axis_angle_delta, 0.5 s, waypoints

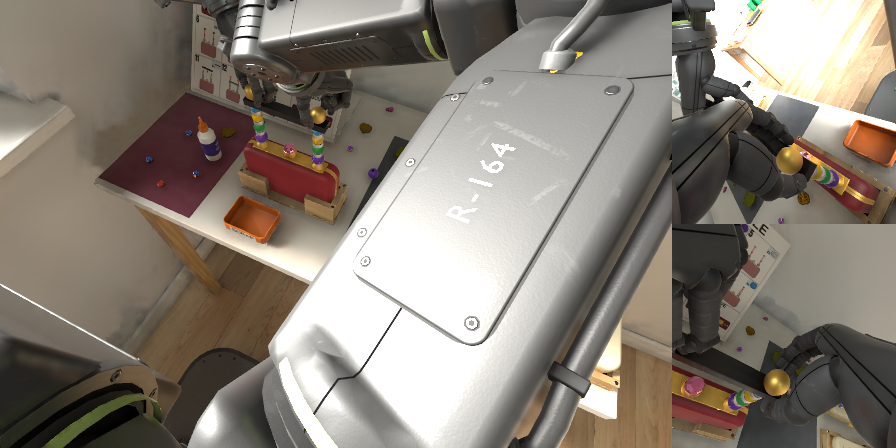R 529 -35 258, 0 0 -100, 98 -21 0, 32, tips 13 17 104, 20 62 105, 5 62 106, -8 34 55, -18 33 50. L 529 86 257, 0 0 -100, 42 91 0, 32, tips 12 -17 104, 20 -62 106, 5 -62 105, -8 -34 55, -18 -33 49. Base. Camera 149 -220 644, 47 17 -87, 41 -91 4

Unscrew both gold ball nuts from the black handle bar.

right position: 0.1 0.0 -0.1; rotation: -0.38 0.36 0.85 0.6; gripper: 2.0; thumb: 0.0 0.6 0.1; index: 0.0 -0.8 0.0; middle: 0.0 -0.8 0.0; ring: 0.0 0.0 0.0; little: 0.0 0.0 0.0
left position: 0.2 0.1 -0.1; rotation: 0.06 0.07 1.00 1.1; gripper: 2.0; thumb: 0.0 -0.6 0.0; index: 0.0 0.8 0.0; middle: 0.0 0.6 0.0; ring: 0.0 0.0 0.0; little: 0.0 0.0 0.0
base: 0.0 0.0 0.0
